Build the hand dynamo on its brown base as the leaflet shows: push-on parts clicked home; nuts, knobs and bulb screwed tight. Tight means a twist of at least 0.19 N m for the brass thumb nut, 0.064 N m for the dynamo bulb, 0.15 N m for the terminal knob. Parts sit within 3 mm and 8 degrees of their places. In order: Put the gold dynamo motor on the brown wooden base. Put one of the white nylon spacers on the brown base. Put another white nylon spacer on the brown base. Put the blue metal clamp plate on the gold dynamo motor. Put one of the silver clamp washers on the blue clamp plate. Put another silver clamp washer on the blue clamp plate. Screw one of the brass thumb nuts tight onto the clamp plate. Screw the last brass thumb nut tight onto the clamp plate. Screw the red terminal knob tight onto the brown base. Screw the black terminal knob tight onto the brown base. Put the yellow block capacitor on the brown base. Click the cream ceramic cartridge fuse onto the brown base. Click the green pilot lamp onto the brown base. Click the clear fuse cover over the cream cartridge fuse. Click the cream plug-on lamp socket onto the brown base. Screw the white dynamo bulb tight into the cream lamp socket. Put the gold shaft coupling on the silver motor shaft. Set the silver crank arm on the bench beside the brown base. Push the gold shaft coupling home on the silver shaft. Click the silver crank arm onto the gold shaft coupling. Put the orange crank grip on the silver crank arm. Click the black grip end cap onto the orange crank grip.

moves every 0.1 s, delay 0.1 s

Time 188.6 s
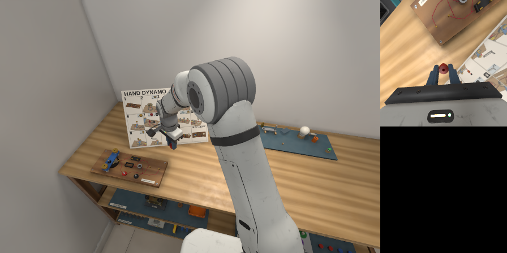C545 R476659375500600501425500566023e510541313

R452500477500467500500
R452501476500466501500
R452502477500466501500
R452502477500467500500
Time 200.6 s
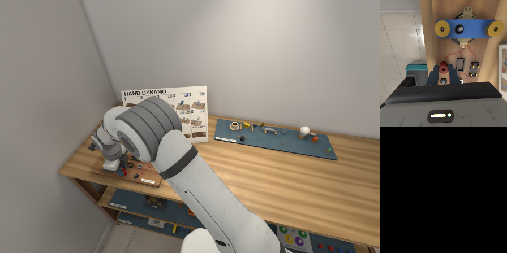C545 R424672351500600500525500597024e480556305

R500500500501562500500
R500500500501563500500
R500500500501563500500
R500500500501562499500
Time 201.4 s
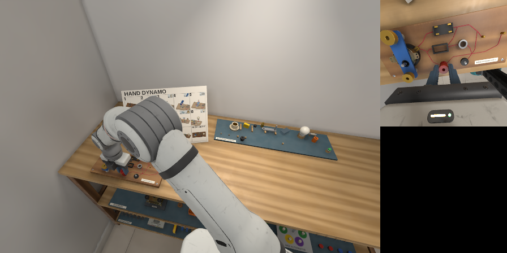C545 R424672351500600500591500459024e480556305

R500500499500562500500
R500500500500562500500
R500500500500563500500
R500500500500561500500
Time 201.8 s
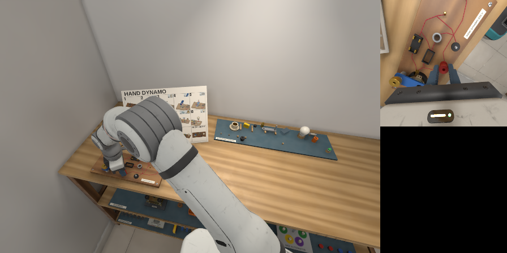C545 R424672351500600500528500404024e480556305

R500500500500559500500
R500499500500545500500
R500499500500524500500
hold
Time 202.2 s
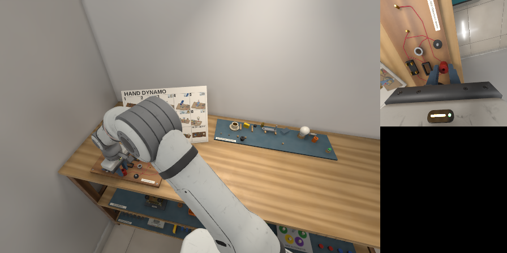C545 R424672351500600500458500409024e480556305

hold
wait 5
R500498500500500500510
R500498500500500500507
hold
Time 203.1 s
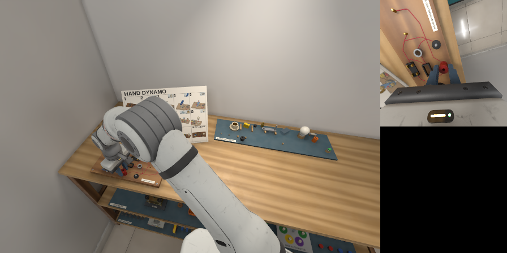C545 R424672351500600500456500410025e480556305

hold
R500501499500494500500
R500501499500482500500
R500500499500466500500
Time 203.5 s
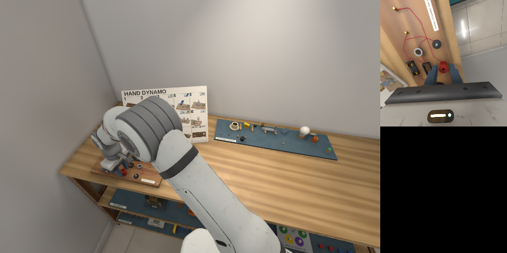C545 R424672351500600500461500408031e480556305

R500500500500451500500
R500500500500442500500
R500500500500439500500
R500499500500438500500
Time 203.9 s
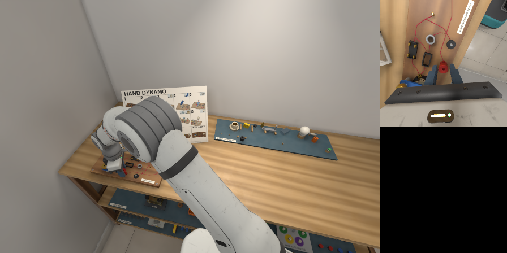C545 R424672351500600500529500404031e480556305

R500499500500437499500
R500500500500437499500
R500500500500438500500
R500500500499438500500
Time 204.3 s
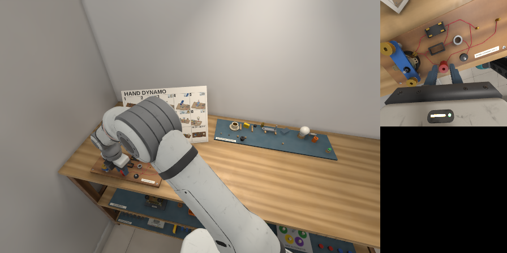C545 R424672351500600501592500460031e480556305

R501500500499438500500
R500500500500438500500
R500500500500438500500
R500499500500438500500
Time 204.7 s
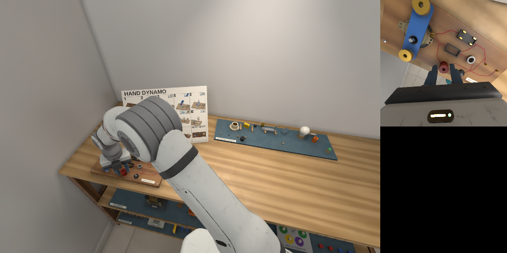C545 R424672351500600500590500544031e480556305

R500500500500437499500
R500500500500437500500
R500500500500438500500
R500500500500438500500
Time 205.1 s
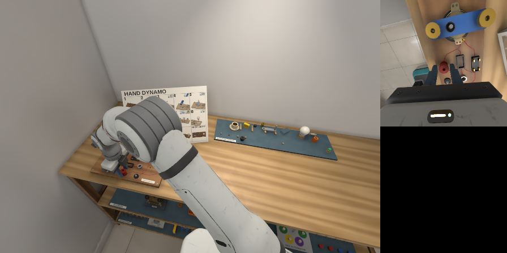C545 R424672351500600500523500597031e480556305

R500499500500438499500
R500500500500438499500
R500500500500438500500
R500500500500438500500
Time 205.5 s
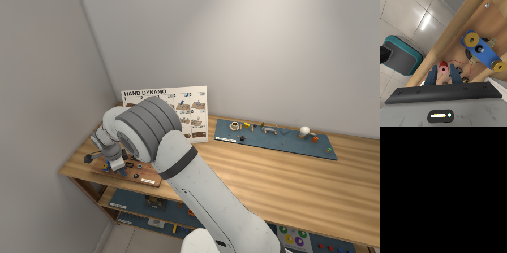C545 R424672351501600501441500581031e480556305

R500499500500437500500
R500499500500437500500
R500500500499438500500
R501500500499439500500
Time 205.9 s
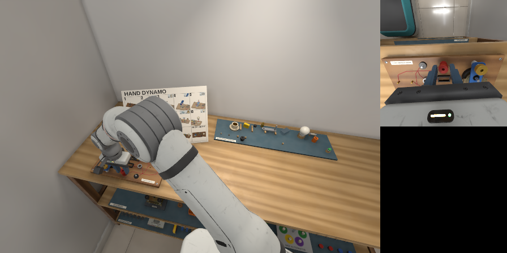C545 R424672351500600501400500507031e480556305

R500500500500441500500
R500499500500455500500
R500500499500477500500
hold
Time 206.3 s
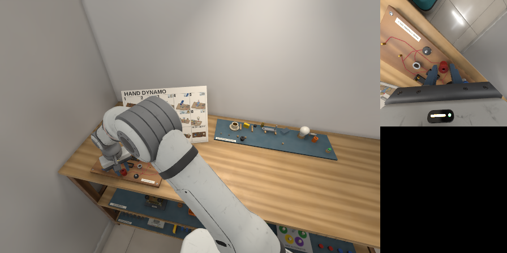C545 R424672351500600500420500440031e480556305

R500500500
R500499500500500500500
hold
R500500500500500500469
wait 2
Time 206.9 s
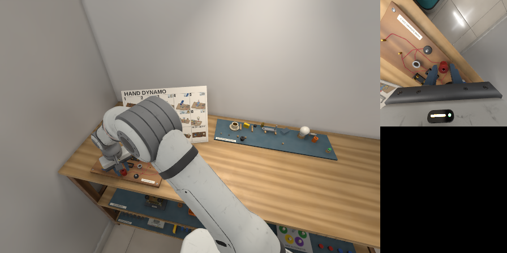C545 R424672351500600500421500439031e480556305

hold
R500500500500502500500
R500500500500512500500
R500500500500525500500
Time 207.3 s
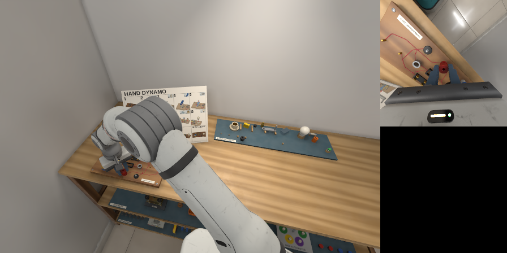C545 R424672351500600500421500439023e480556305

R500500500500542500500
R500500500501554500500
R500500500501561500500
R500500500500562500500
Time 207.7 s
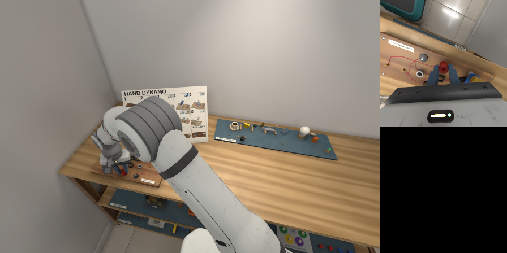C545 R424672351500600500401500487023e480556305

R500500500500562500500
R500500500501562500500
R500500500501563500500
R500500500500563500500
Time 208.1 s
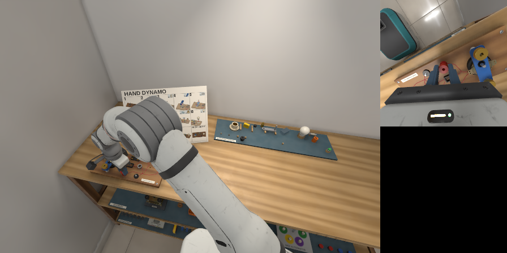C545 R424672351500600500426500567023e480556305

R500500500500562500500
R500500500500562500500
R500500500501562500500
R500500500501562500500
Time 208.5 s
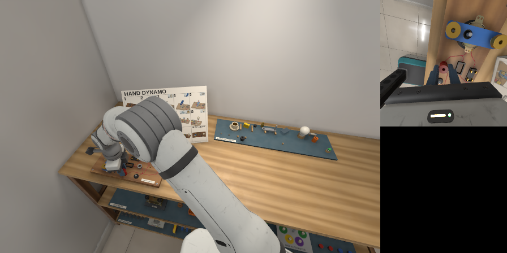C545 R424672351500600500504500600023e480556305

R500500500500562500500
R500500499501563500500
R500500499501563500500
R500500499501562500500
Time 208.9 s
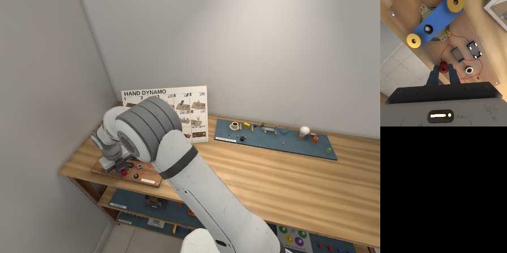C545 R424672351500600500579500562023e480556305

R500500499500562500500
R500500499500562500500
R500500499500563500500
R500500499500563500500
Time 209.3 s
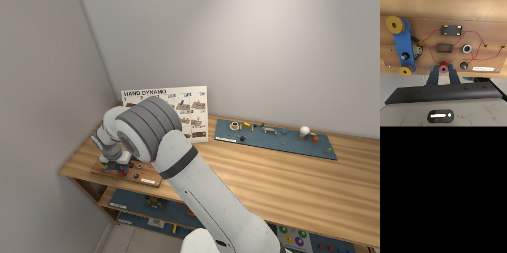C545 R424672351500600500598500480023e480556305

R500500499500562500500
R500500499500562500500
R500500499500562500500
R500500499500562500500
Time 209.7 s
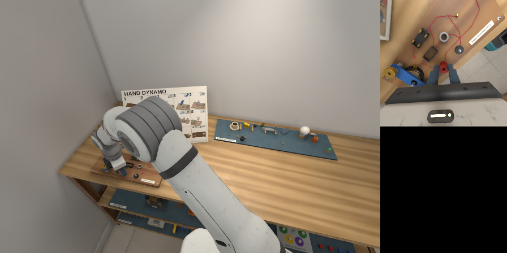C545 R424672351500600500548500412023e480556305

R500500500500560500500
R500500500500555500500
R500500500500535500500
R500500500500514500500
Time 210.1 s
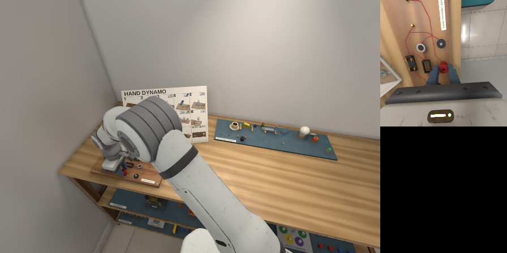C545 R424672351500600500467500405023e480556305

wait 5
R500501500
hold
hold
R500501500500500500510
R500501500500500500507
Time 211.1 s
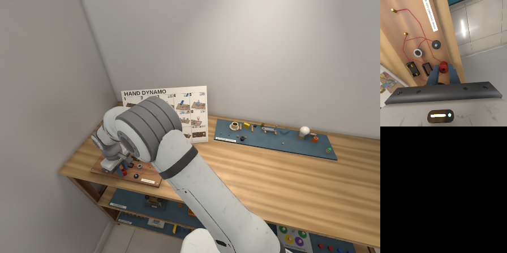C545 R424672351500600500456500410023e480556305

hold
hold
R500499500501494500500
R500499500500482500500
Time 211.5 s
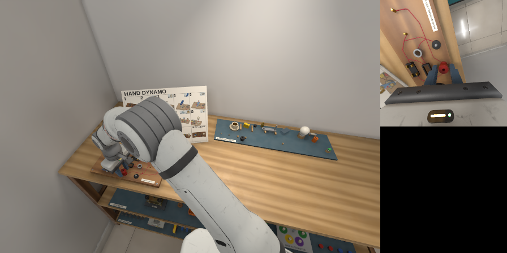C545 R424672351500600500456500410030e480556305

R500500499500466500500
R500500500500451500500
R500500500500442500500
R500499500500439500500
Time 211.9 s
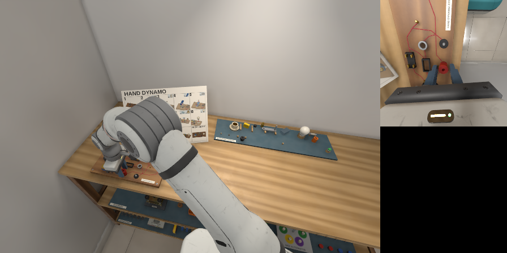C545 R424672351500600501497501400030e480556305

R500500500500438500500
R500500500500438499500
R500500500500438499500
R500500500499437499500
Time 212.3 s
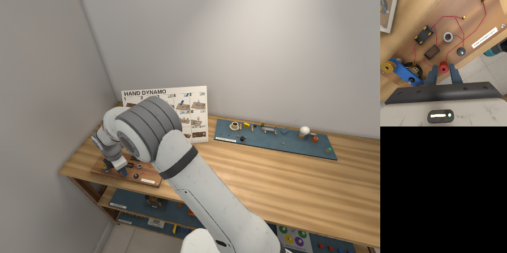C545 R424672351500600501574501433030e480556305

R500500500499437500500
R500500500500438500500
R500499500500438500500
R500499499500438500500
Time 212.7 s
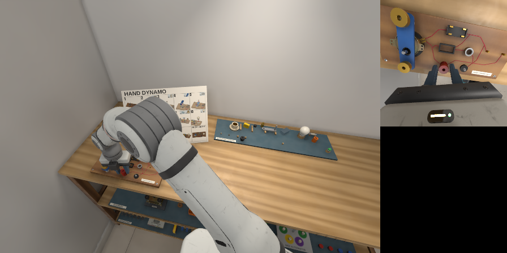C545 R424673351500600501599500513030e480556305

R500500500499438500500
R500500500500438500500
R500500500500437499500
R500500499500437499500
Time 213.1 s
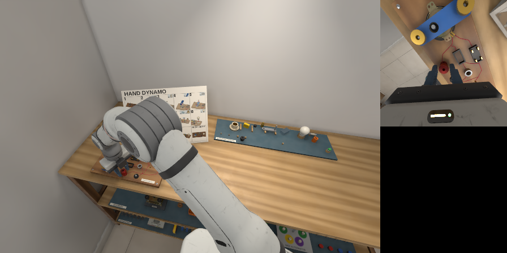C545 R424672351500600500554500584030e480556305

R500500500500438500500
R500500500500438500500
R501499500500438500500
R500500500500438500500
